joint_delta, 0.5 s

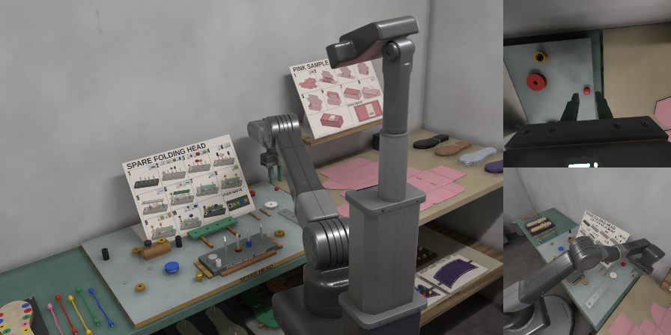R joints 9 73 25 0 81 -20, 790 -179 864, 0 0 -100, 19 -98 0, 30. Torso joints 440. Base. Camera -876 551 1699, 86 -33 -39, -38 -92 -7

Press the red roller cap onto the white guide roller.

R499512511500478501500 B500500500
